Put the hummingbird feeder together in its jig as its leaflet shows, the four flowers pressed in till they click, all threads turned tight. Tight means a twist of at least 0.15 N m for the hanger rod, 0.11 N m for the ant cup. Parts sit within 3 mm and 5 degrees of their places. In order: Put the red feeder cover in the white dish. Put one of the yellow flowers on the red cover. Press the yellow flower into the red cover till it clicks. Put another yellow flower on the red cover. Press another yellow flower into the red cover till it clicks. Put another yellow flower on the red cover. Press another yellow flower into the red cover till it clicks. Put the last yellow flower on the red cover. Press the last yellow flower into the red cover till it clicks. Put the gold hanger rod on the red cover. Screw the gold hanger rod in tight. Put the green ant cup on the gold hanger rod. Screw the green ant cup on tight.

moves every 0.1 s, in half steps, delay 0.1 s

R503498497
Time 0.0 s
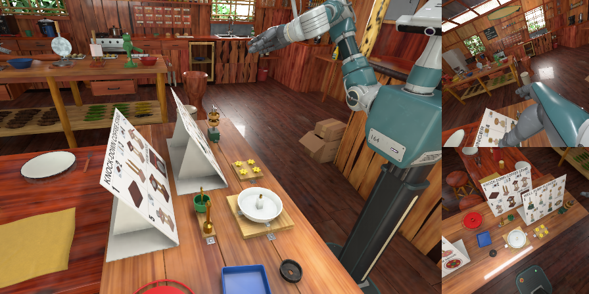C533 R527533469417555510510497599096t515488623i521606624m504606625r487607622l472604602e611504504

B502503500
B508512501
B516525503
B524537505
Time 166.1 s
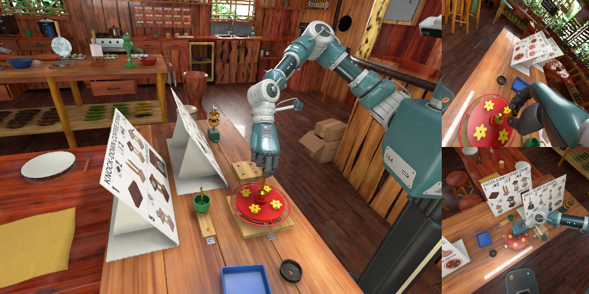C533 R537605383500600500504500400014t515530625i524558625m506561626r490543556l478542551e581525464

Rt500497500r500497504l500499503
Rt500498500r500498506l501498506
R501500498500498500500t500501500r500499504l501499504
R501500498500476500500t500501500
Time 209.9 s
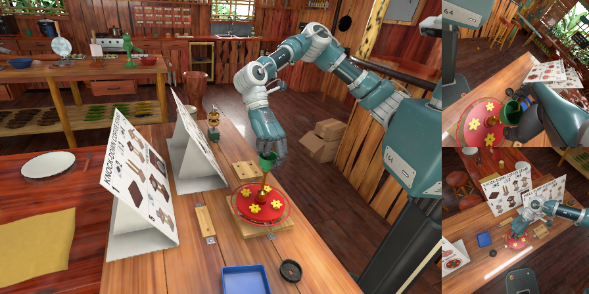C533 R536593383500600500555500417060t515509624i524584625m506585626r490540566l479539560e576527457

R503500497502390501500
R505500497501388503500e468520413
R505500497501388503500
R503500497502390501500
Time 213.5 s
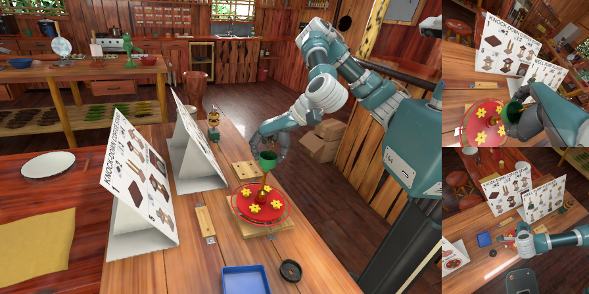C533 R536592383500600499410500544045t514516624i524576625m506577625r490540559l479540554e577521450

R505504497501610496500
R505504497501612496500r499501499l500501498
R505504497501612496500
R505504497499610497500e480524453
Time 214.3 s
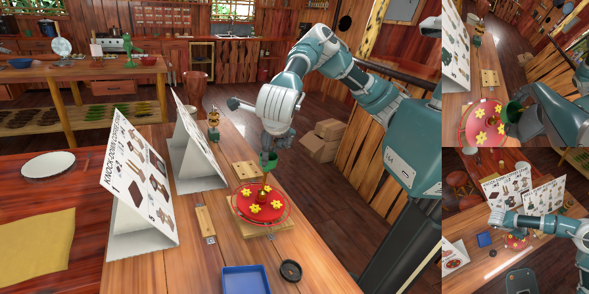C533 R537592383499600501559500581045t516516624i524576625m506577625r490542556l478542551e568527425

R504504495497610497500
R504504495498610499500
R502502494498612499500
R502502494498612499500e504516583
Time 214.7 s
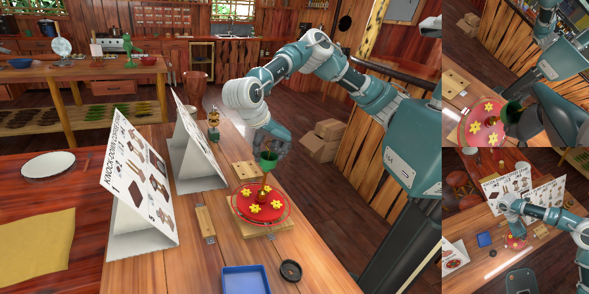C533 R537593383500600501597500523045t517516624i524576625m506576625r490542556l478542551e567529430

R502502494498612499500e511518599
R502502494498610499500
R502500494498610499500
R502500494497608501500t500512499i499494499m500494499
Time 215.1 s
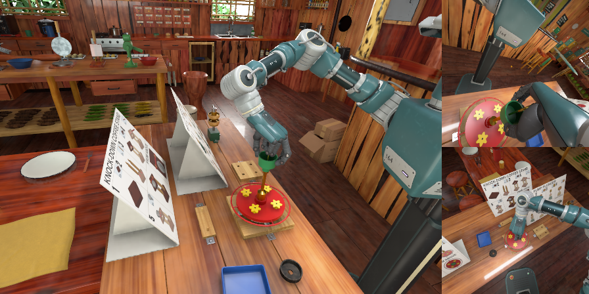C533 R537593383501600501583500444045t517515624i524575625m506576625r490542556l478542551e571529448

R502500494497598501500t500503500i500499500m500499500
R501500496498578499500t500499500i500501500m500501500e549462537
R501500496498542499500i500502500m500502500
R501500496499514502500t500499500i500503500m500503500
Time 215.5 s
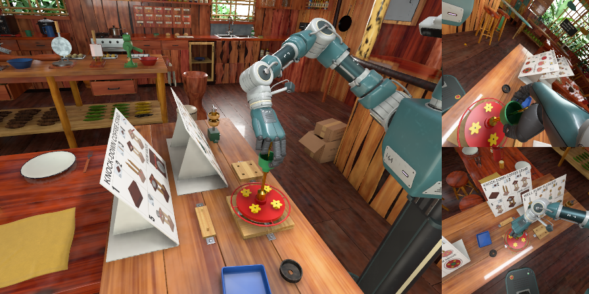C533 R537593383501600500526500403048t516513624i524576626m506576625r490542556l478542551e582521460

Rt501499500i500503500m500503500
Rt500495500i500508500m500507500r500499502l500499501
Rt499495500r500497503l501497503
Rt499497500i500504500m500504500r500499506l501498505
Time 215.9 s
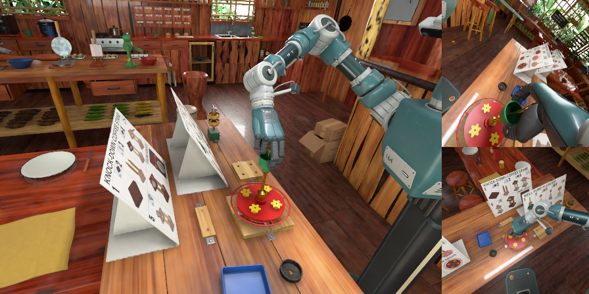C533 R537593383500600500520500402058t516509624i524582626m506582625r490542557l478541551e583520461

R503500499500490500500t499501500r500499504
R503500499500466500500r500500503
R501500498500438500500r500500502l500501503
R501502498502412501500r500500502
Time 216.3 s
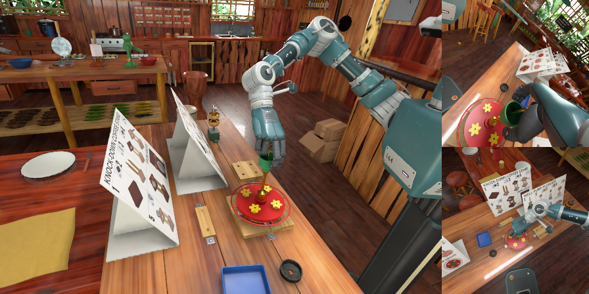C533 R537593383500600500531500405061t516509624i524584626m506584625r490540562l479539556e581522460

R501502496502396501500r500500502l500500502
R503500497500390500500r500500502l500500501e449534420
R503500499500390500500r500500502
R503500499502390501500l500500501
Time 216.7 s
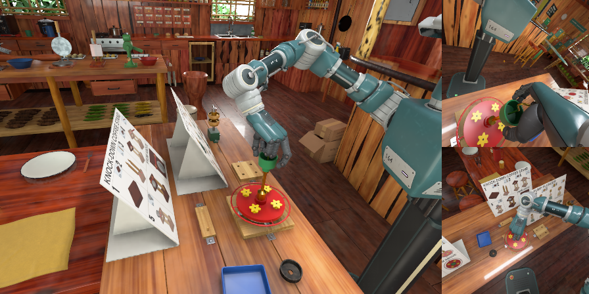C533 R537593383500600500586500449060t515509624i524584626m506584625r490540564l478540558e570531448

R503500497502390501500r500500501
R503500497501388503500e489506433
R503500497501388503500l501499501
R503500497502390501500e504486457
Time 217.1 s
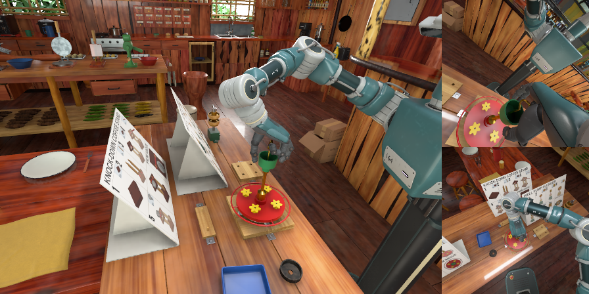C533 R536593383500600499596500528060t515509624i524584626m506584625r490540566l478540559e565534433

R503500497501390503500e517460461
R503500497501388503500e525450477
R503498497501388503500e531446489
R503498499501390503500
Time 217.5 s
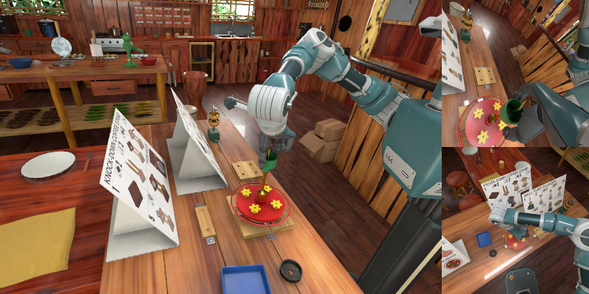C533 R537593382500600499534500594060t515509624i524584626m506584625r490540566l479539560e570524426

R503498499501390503500e523470533
R501500498500390500500
R503498499500390500500
R503498499499390502500e521492581
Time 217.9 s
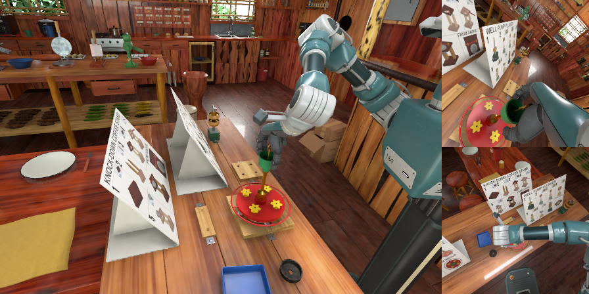C533 R536593383501600500463500593060t515509624i524584626m506584625r490540566l479539560e573519432

R503498499499390502500e517512594
R505498497499392502500
R503500499499392502500
R503498499499390502500
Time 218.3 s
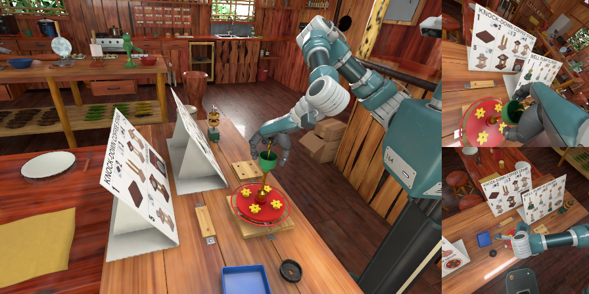C533 R537593382501600500407500536060t515509624i524584626m506584625r490540566l479539560e577521452

R502498501498394499500t500504500i500496500m500496500
R502498501498402499500t500505500i500495500m500495500e525554582
R501500498497412501500i500495500m500495500
R499500497497444501500t499504500i500495500m500495500
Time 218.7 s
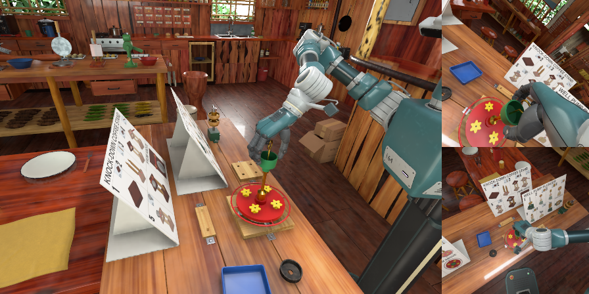C533 R537593383501600501409501460054t516512624i524581626m506581625r490540566l479539560e582532472

R498500499498480499500t499504500i500495500m500495500
Rt499499500i500494500m500495500
R503500497t500502500i499498500m500499500
R503500499500504500500t501510499i499496499m500496499r500500498l500501498
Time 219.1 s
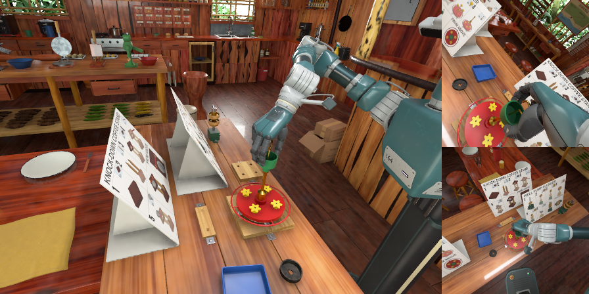C533 R537593383500600500422500438048t515513625i524576626m506577626r490540566l479539560e583536476

R504500499500534500500t501518498i499494499m500494498r500500497l500500497
R503500497501568498500t501519497i499492498m500492497l501500497
R504502495501594498500t501518497i499490498m500490497r500500497l501500497e482444433
R502502494501610498500r500500497
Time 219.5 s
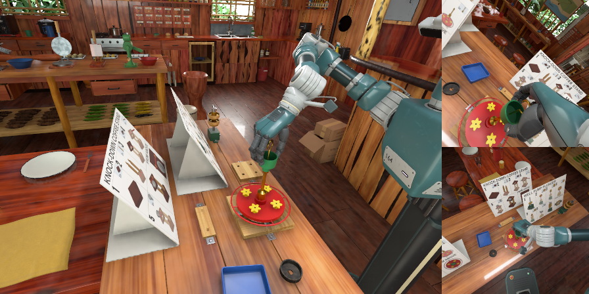C533 R537593383501600500409500459046t515516624i524577625m506577625r490540563l479539557e582533472

R504502495503616499500t502517497l500500498
R503502497503616499500r500500497l500500498e472460387
R503502497503616499500
R503502497501618498500t503518497r500501497l500501498
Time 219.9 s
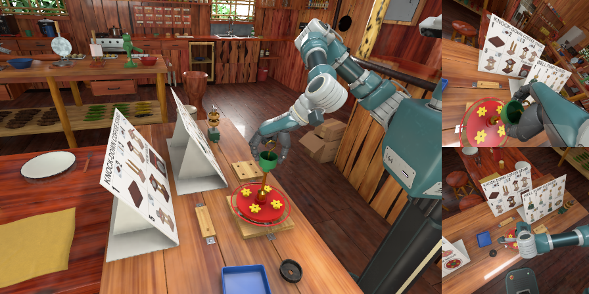C533 R537593383500600499408500540046t514516624i524576625m506577625r490540560l479539555e577522451

R504502495501618496500e477502406
R504504495501616496500
R504504495501616496500i499490499r500501499l500501498
R504502495501618498500
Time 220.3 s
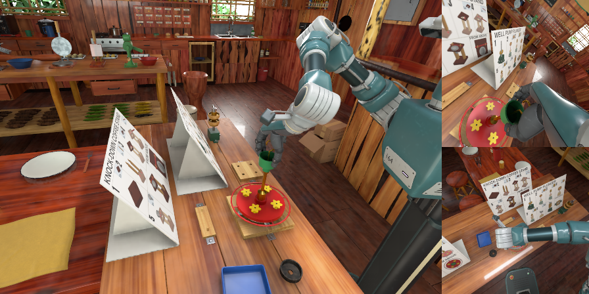C533 R536593383500600500471500596045t515516624i524576625m506577625r490541558l479540553e572521432

R504504495501618498500e482526465
R504504495499616497500t502517497r499501499l500501499
R504502495499616497500
R503502497497616497500
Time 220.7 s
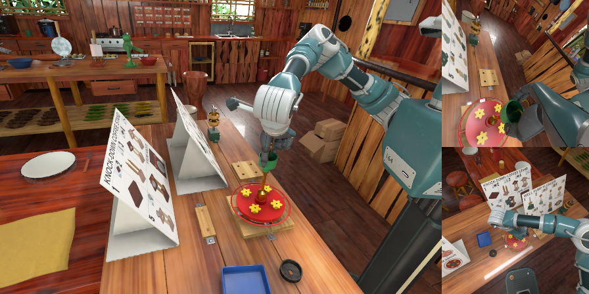C533 R537593383499600501555500584046t516516624i524576625m507577625r490541557l478541551e568526424

R503502497497616497500e495514534
R504502495498616499500
R502502494498608499500e501512566
R502500494499592497500e501518572
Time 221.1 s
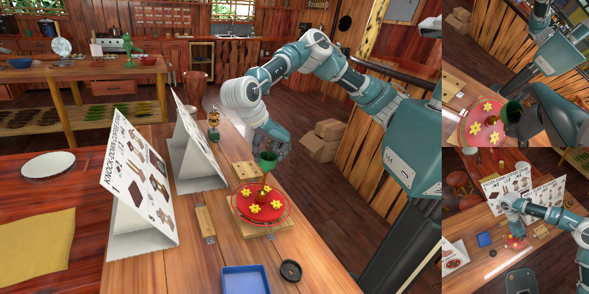C533 R537593383499600501600501503046t517515624i524576625m507576625r490542556l478542551e568529435

R501500496499558497500
R502500494498524499500
R502500494t500518497m499491498r500501499
hold
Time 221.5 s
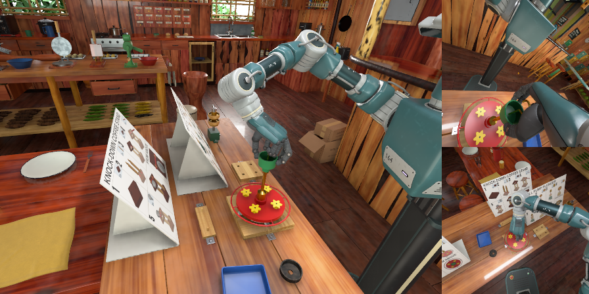C533 R537593383501600501595500468046t517515624i524576625m507576625r490542556l478542551e568530441

hold
R503500497498510499500
R503500497500524500500
R503500497500532500500
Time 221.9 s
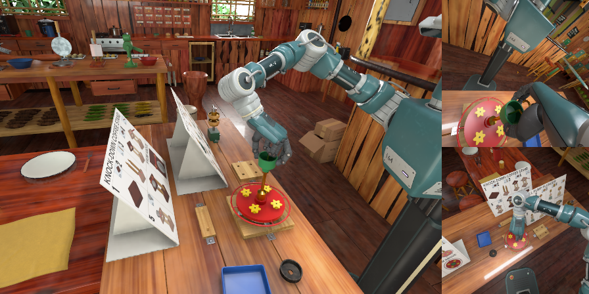C533 R537593383501600500594500465046t517515624i524576625m506576625r490543556l478542550e569530442

R501500496500532500500
R501500496500532500500
R501500496500532500500
R503500497498532499500
